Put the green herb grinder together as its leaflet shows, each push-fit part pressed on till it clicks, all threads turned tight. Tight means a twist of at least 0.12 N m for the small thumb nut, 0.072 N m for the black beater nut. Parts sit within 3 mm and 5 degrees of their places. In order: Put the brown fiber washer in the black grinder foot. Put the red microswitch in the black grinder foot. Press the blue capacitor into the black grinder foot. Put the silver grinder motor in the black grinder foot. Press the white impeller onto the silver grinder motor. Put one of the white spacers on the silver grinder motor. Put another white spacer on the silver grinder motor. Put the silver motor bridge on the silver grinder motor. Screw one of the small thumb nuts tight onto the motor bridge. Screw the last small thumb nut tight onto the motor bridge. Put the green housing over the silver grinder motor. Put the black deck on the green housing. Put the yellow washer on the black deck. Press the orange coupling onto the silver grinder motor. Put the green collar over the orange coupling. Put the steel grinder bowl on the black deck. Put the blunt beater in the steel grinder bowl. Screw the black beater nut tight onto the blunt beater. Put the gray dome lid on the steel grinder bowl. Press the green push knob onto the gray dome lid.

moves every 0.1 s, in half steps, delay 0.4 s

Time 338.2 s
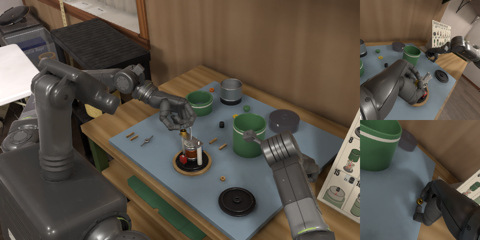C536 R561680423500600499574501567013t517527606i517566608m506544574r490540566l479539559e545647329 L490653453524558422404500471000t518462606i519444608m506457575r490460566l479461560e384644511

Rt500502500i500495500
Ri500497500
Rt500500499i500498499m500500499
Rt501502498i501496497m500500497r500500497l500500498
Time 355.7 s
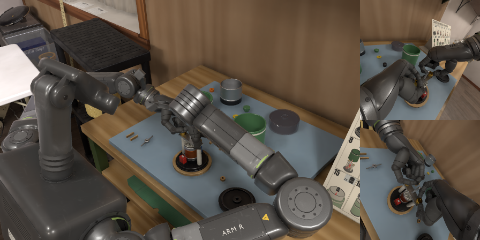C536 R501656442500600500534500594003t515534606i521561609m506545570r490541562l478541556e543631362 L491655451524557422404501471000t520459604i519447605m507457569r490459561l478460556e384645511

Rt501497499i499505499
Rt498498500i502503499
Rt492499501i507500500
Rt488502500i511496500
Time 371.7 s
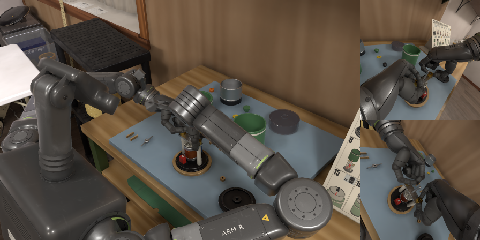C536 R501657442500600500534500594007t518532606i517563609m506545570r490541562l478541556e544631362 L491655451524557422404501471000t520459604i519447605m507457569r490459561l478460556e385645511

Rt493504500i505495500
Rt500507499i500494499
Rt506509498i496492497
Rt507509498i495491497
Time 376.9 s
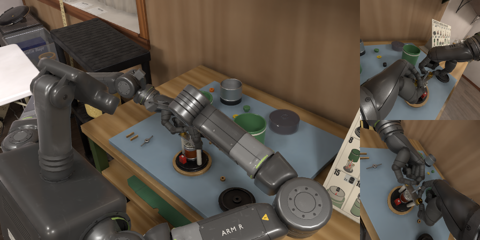C536 R501656442500600500534500594002t511535606i523560610m506545570r490541562l478541556e543631362 L491655451524557422404501471000t520459604i519447605m507457569r490459561l478460556e385645511

Rt502498499i499502499
Rt502497500i499504500
Rt500498500i501503500
Rt495499500i505501500
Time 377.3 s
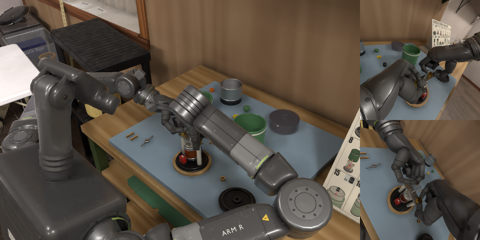C536 R501657442500600500534500594004t517534606i518561609m506545570r490541562l478541556e544631362 L491655451524557422404501471000t520459604i519447605m507457569r490459561l478460556e385645511

Rt489501500i510498499
Rt487503500i510496499
Rt492504500i506495500
Rt499506499i501494499
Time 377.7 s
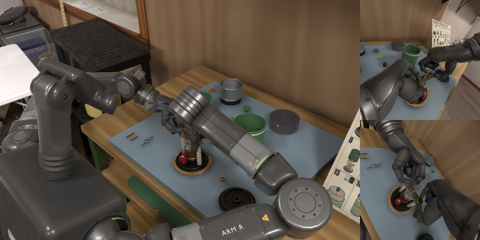C536 R501657442500600500534500594009t517531606i519565609m506545570r490541562l478541556e544631362 L491655451524557422404501471000t520459604i519447605m507457569r490459561l478460556e385645511

Rt504508499i496492498
Rt507509498i495491497
Rt506505499i495493498
Rt507504498
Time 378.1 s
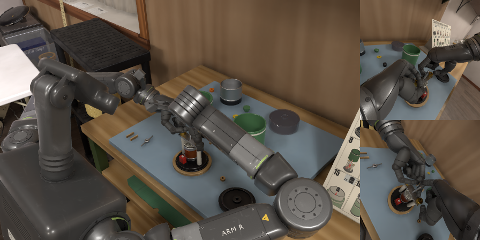C536 R501657442500600500534500594002t505535606i529559608m506545570r490541562l478541556e543631362 L491655451524557422404501471000t520459604i519447605m507457569r490459561l478460556e385645511

Ri495494496
Rt507505497
Rt508505496i495494495
Rt508506496i495494495
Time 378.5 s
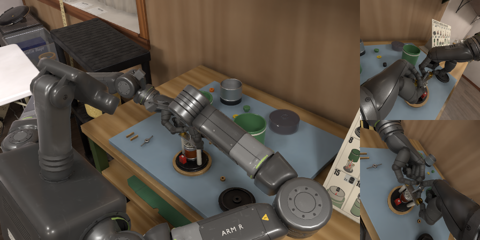C536 R501656442500600500534500594000t508537607i527558610m506545570r490541562l478541556e543631362 L491655451524557422404501471000t520459604i519447605m507457569r490459561l478460556e385645511

Rt508506496
Rt507507496i498492496
hold
Rt503499500i499501500
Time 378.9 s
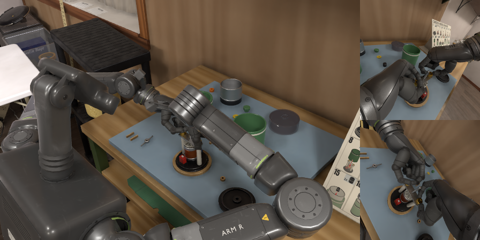C536 R501657442500600500534500594003t512535606i523560609m506545570r490541562l478541556e543631362 L491655451524557422404501471000t520459604i519447605m507457569r490459561l478460556e385645511

Rt502497500i499504500
Rt501497500
Rt497498500i503502500
Rt491500500i508499500
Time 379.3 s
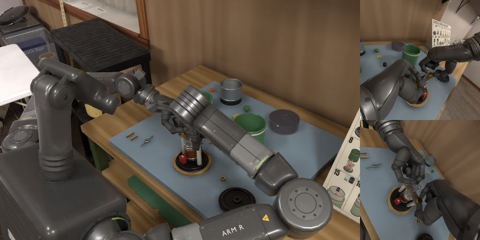C536 R501657442500600500534500594004t517534606i518561609m506545570r490541562l478541556e544631362 L491655451524557422404501471000t520459604i519447605m507457569r490459561l478460556e385645511

Rt487502500i511496500
Rt489503500
Rt496505500i503495499
Rt503508499i498492498
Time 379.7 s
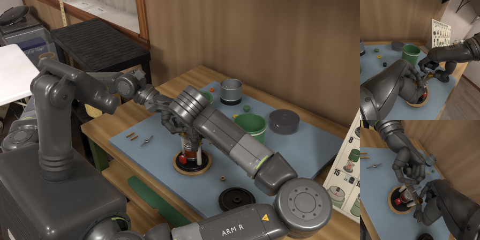C536 R501657442500600500534500594009t515531606i522565609m506545570r490541562l478541556e544632362 L491655451524557422404501471000t520459604i519447605m507457569r490459561l478460556e385645511

Rt507509498i495491497
Rt507506498i495493497
hold
Rt506504497i495494496
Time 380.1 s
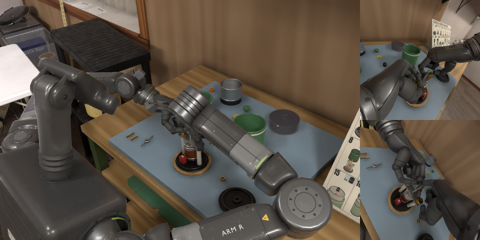C536 R501657442500600500534500594000t506536606i529558608m506545570r490541562l478541556e543631362 L491655451524557422404501471000t520459604i519447605m507457569r490459561l478460556e385645511

Rt507505497i495494496
Rt508505497i495494496
Rt508506497i495493496
Rt508506496i496493495
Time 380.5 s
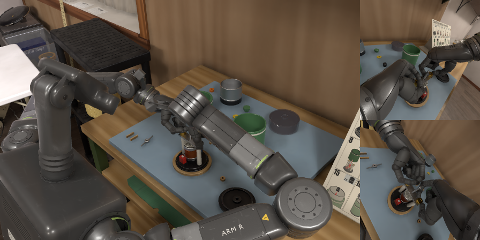C536 R501657442500600500534500594000t509536606i527558609m506545570r490541562l478541556e543631362 L491655451524557422404501471000t520459604i519447605m507457569r490459561l478460556e385645511

Rt507507496i497492496
hold
Rt502499500i498500499
Rt502498499i499503499
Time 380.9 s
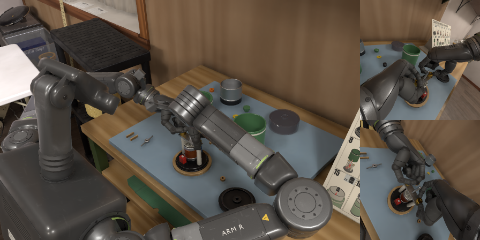C536 R501657442500600500534500594003t515534607i521561610m506545570r490541562l478541556e544631362 L491655451524557422404501471000t520459604i519447605m507457569r490459561l478460556e385645511

Rt502497499i499505499
Rt499498500i501503500
Rt493499500i506501500
Rt488501501i510497500
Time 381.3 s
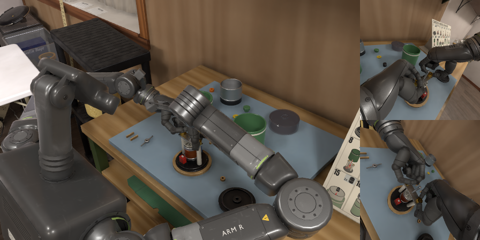C536 R501657442500600500534500594006t518533606i518562609m506545570r490541562l478541556e544632362 L491655451524557422404501471000t520459604i519447605m507457569r490459561l478460556e385645511

Rt488503500i510495500
Rt493505500i505494500
Rt500507499i500493499
Rt505509498i495491497
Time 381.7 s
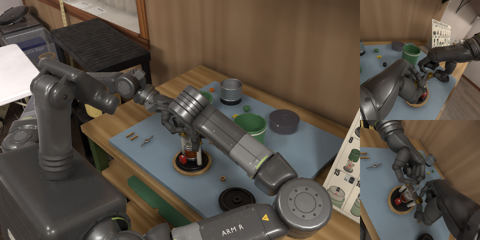C536 R501657442500600500534500594009t514531606i522565609m506545570r490541562l478541556e544632362 L491655451524557422404501471000t520459604i519447605m507457569r490459561l478460556e385645511

Rt507508498i495492497
Rt506505499
Rt507504498i496494496
Ri495494496
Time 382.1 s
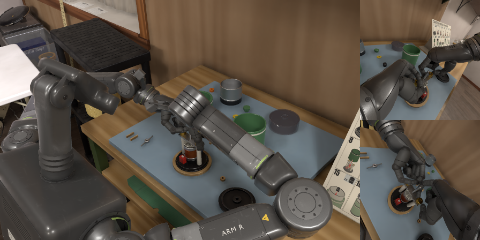C536 R501657442500600500534500594000t507538606i528557609m506545570r490541562l478541556e543631362 L491655451524557422404501471000t520459604i519447605m507457569r490459561l478460556e385645511

Rt508504497i494494496
Rt508505497
Rt509505496i495493495
Rt508506496i496493495
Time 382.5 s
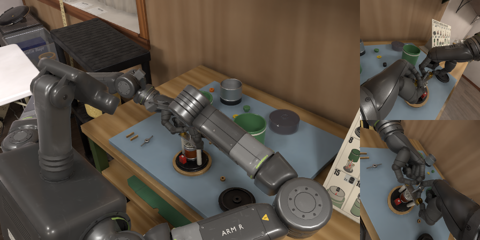C536 R501657442500600500534500594000t508537606i527558609m506545570r490541562l478541556e543631362 L491655451524557422404501471000t520459604i519447605m507457569r490459561l478460556e385645511

Rt508507496
Ri500492496
Rt502498500i500501500
Rt502497500i500504500
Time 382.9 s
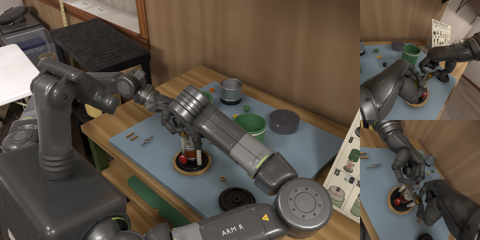C536 R501657442500600500534500594003t514534607i520561610m506545570r490541562l478541556e543631362 L491655451524557422404501471000t520459604i519447605m507457569r490459561l478460556e385645511

Rt500497500
Rt496499500i504502500
Rt490501500i509499500
Rt487502500i511496499
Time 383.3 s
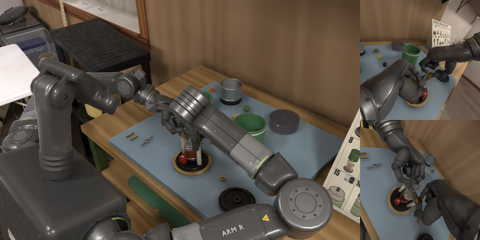C536 R501657442500600500534500594007t518532606i518563609m506545570r490541562l478541556e544632362 L491655451524557422404501471000t520459604i519447605m507457569r490459561l478460556e385645511

Rt490504500i507495499
Rt497505500i501494499
Rt504508499i497492498
Rt507509497i495491497
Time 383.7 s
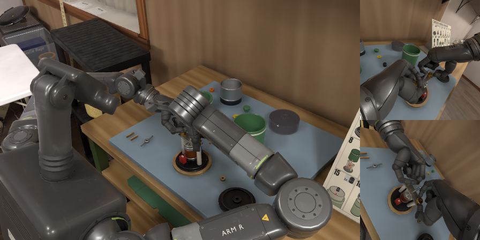C536 R501657442500600500534500594007t509532606i527563609m506545570r490541562l478541556e544631362 L491655451524557422404501471000t520459604i519447605m507457569r490459561l478460556e385645511

Rt506505498
Rt506504498i495494497
Rt507504497
Rt508504497i495494496
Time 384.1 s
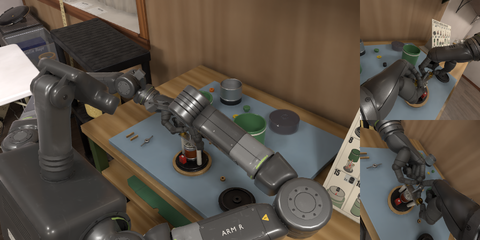C536 R501657442500600500534500594000t507538606i528557608m506545570r490541562l478541556e543631362 L491655451524557422404501471000t520459604i519447605m507457569r490459561l478460556e385645511

Rt508505497i495494496
Rt508506497i495494496
Rt507506496i495493496
Rt507507496i497493496
